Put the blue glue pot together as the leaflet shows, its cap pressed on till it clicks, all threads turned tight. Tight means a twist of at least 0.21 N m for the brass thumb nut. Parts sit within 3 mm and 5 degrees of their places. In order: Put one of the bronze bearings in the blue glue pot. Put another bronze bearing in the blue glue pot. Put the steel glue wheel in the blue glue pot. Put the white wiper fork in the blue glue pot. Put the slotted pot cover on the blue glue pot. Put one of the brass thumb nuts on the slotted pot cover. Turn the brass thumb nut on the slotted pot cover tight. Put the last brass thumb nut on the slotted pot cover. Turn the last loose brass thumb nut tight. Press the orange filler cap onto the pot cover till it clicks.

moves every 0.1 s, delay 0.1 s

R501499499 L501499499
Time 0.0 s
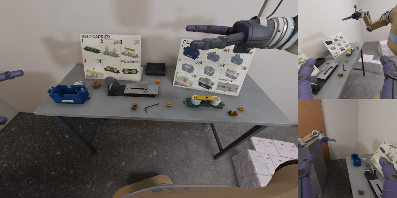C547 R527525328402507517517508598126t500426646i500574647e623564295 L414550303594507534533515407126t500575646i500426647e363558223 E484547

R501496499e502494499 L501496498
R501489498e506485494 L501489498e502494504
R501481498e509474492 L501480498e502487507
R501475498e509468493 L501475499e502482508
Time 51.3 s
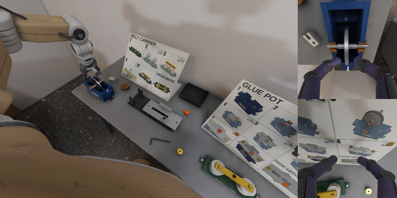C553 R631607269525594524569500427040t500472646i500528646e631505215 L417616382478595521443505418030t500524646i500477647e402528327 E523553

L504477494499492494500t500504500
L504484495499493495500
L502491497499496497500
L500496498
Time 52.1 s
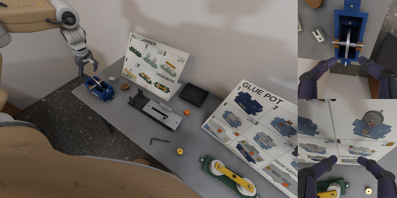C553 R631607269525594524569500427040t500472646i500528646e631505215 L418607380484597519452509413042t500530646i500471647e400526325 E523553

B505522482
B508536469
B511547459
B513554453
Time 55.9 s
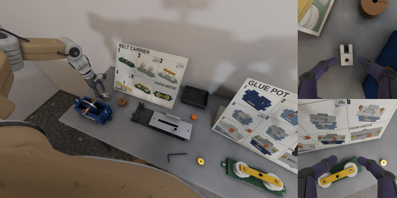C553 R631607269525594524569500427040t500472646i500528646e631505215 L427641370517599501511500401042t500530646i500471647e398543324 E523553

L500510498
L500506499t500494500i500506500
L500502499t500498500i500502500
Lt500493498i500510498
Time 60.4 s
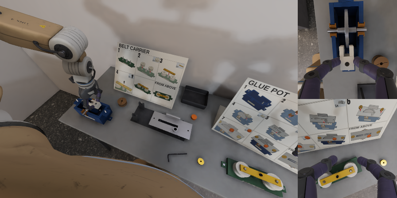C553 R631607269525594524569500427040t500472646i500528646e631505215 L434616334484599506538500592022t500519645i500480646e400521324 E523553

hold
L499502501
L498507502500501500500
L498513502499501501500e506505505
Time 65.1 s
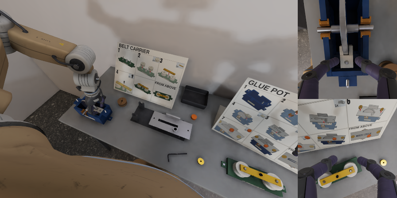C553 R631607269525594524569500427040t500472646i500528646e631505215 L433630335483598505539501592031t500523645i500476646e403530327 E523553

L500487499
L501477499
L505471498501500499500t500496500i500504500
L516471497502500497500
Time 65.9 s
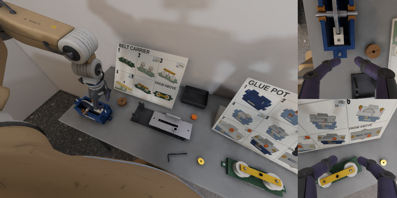C553 R631607269525594524568500427040t500472646i500528646e631505215 L452615334492599513539491591023t500521645i500481645e412521330 E523553

L564500493502501490500t500490497i500515495e545499512
L565501493500501490500t500501500i500499500e545501509
L565502494499500490500t500504501i500494502e544505506
L563502495497500491500e541506503
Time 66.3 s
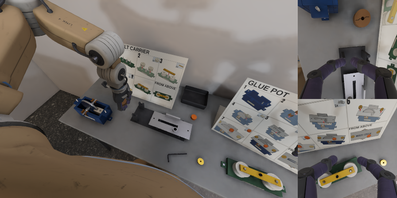C553 R631607269525594524568500427040t500472646i500528646e630505215 L480617332505599514538485591017t500518645i500485645e432521334 E523553

L563503495495501492500
L563503495494501493500
L563504496494501494500
L563505496493501496500
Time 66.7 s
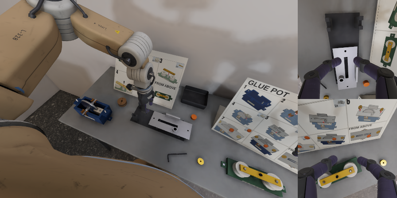C553 R631607269525594524568500427040t500472646i500528646e630505215 L507618329513599506538489592023t500520646i500480646e450525333 E523553

L560507496492500497500
L551512497493500498500
L539515498495501499500
L523515500497501499500
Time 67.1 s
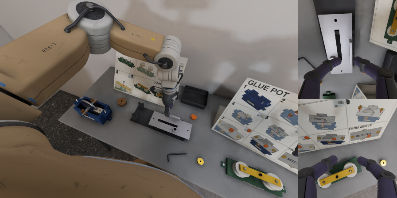C553 R631607269525594524568500427040t500472646i500528646e630505215 L529624327515599495539499592024t500520646i500480646e469532327 E523553

L510513501
L501507501
L499502500
hold
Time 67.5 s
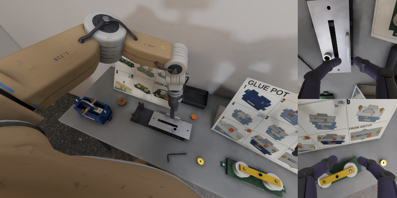C553 R631607269525594524569500427040t500472646i500528646e630505215 L533627328515599494539500592024t500520646i500480646e472535326 E523553

hold
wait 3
L497499499
hold
hold
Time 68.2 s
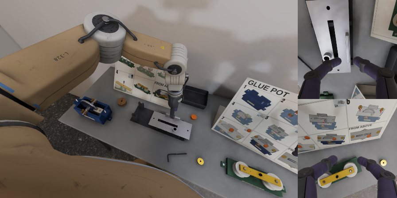C553 R631607269525594524569500427040t500472646i500528646e630505215 L532627328516599494539499592024t500520646i500480646e471535326 E523553

hold
L498502500
L498507501499499500500
L498514502
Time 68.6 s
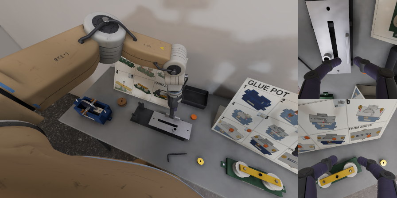C553 R631607269525594524569500427040t500472646i500528646e630505215 L532629328516599493538500592024t500520646i500480646e472537326 E523553

L498518502
L498518501
L498515500
L498511499
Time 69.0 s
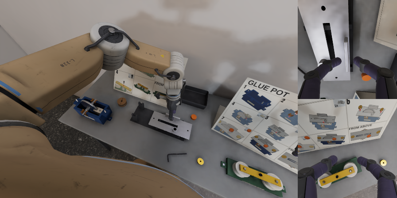C553 R631607269525594524569500427040t500472646i500528646e630505215 L532637329515599493538501592024t500520646i500480646e473542325 E523553

L498507499t500496500i500504500
hold
Lt500496500i500504500
Lt500496500i500504500
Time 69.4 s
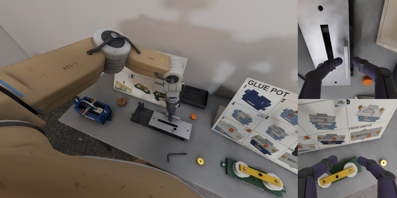C553 R631607269525594524569500427040t500472646i500528646e630505215 L532639329515599493538500592016t500517646i500484646e473543325 E523553

Lt500496500i500504500
Lt500496500i500504500
Lt500496500i500504500
Lt500496500i500504500
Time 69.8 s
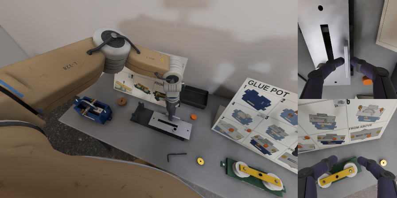C553 R631607269525594524569500427040t500472646i500528646e630505215 L532639329516599493538500592008t500512646i500488646e473543325 E523553

Lt500496500i500505500
Lt500500501i500501500
Lt500490495i500516492
Lt500479488i500531481
Lt500472482i500540471
hold
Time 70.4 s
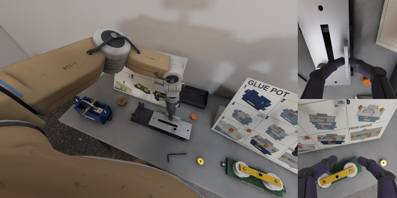C553 R631607269525594524569500427040t500472646i500528646e630505215 L532639329516599493538500592001t500508645i500490646e473543325 E523553

L499498499i500539472
hold
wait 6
L499492499
L498485499
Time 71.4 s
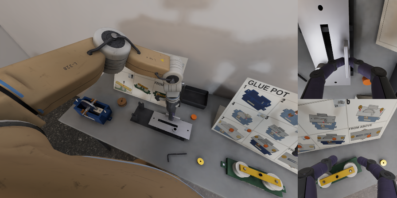C553 R631607269525594524569500427040t500472646i500528646e630505215 L532639329515599493538500592001t500508645i500490646e473543325 E523553

L497474499
L495465500e495474503
L487458502501500500500
L476458503501500500500t500476485i500541470
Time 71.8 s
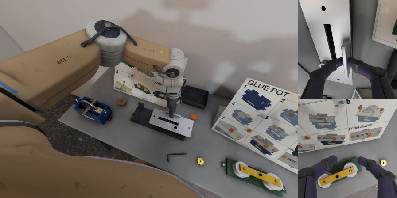C553 R631607269525594524569500427040t500472646i500528646e630505215 L531628329516599494538499592001t500507644i500489646e469533327 E523553

L461460506502500499500
L449462509503500499500
L442468510503500500500
L438472510503500501500
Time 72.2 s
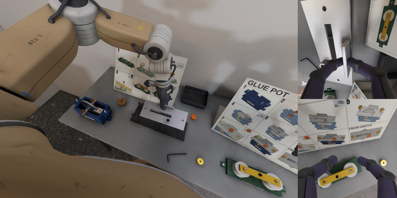C553 R631607269525594524569500427040t500472646i500528646e630505215 L515612332518598499538494592001t500507644i500489646e448522333 E523553

L436476511504499501500
L435480512503499502500e442485495
L433483512501500503500
L432485512497501504500
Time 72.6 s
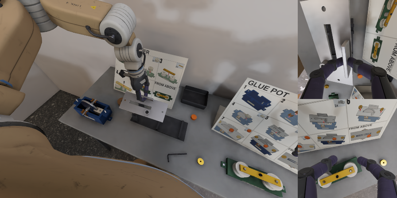C553 R631607269525594524569500427040t500472646i500528646e631505214 L489603337517599505537489592001t500507644i500489646e423516331 E523553

L432488513492501505500
L432491514487501507500e465497487
L434495514485501507500e478494489
L434497514485501506500e484495491
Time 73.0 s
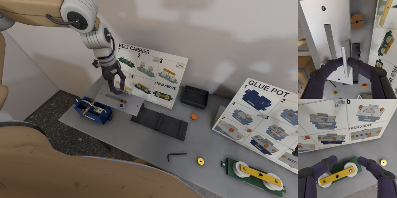C553 R631607269525594524569500427040t500472646i500528646e631505215 L461599343510599492539503592001t500507644i500489646e406515325 E523553

L434503513487501504500t500477486e487502494
L436509512489500502500e491508498
L445516510492500501500e495511501
L457520508495500500500e499511503
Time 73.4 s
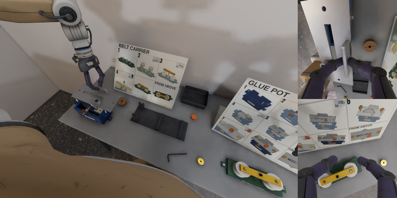C553 R631607269525594524569500427040t500472646i500528646e631505215 L435602348506597475539521590001t500507644i500489646e400518323 E523553

L472520505
L486515501499500501500
L495507499
Li500542469
